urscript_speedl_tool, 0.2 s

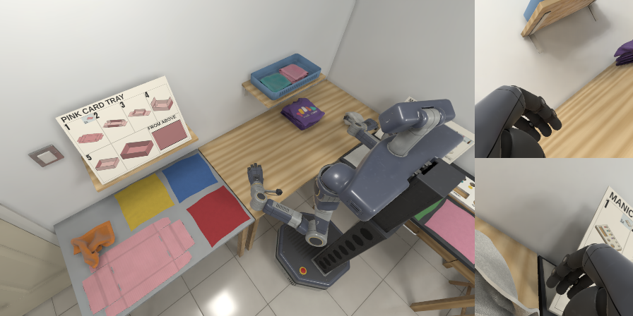R 885 1158 1084, 43 85 29, 74 -52 42, 35, tips 15 22 124, 21 72 125, 4 72 125, -12 72 121, -28 75 110. L 139 1103 687, 9 81 58, 12 57 -81, 35, tips 15 -22 124, 21 -72 126, 4 -72 125, -13 -72 122, -28 -75 109. Base. Camera 1225, 2 81 58, 100 -2 0

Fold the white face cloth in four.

speedl(in_tool([0.001, -0.009, 0.068, -0.24, 0.00, -0.05]), a=5) # right
rq_move(160) # right
set_thumb([0.000, 0.000, 0.000]) # right
set_index([0.000, 0.000, 0.000]) # right
set_middle([0.000, 0.000, 0.000]) # right
set_ring([0.000, 0.000, 0.000]) # right
set_little([0.000, 0.000, 0.000]) # right
speedl(in_tool([0.000, 0.000, 0.000, 0.00, 0.00, 0.00]), a=5) # left
rq_move(162) # left
set_thumb([0.000, 0.000, 0.000]) # left
set_index([0.000, 0.000, 0.000]) # left
set_middle([0.000, 0.000, 0.000]) # left
set_ring([0.000, 0.000, 0.000]) # left
set_little([0.000, 0.000, 0.000]) # left
set_base([0.000, 0.000, 0.00])
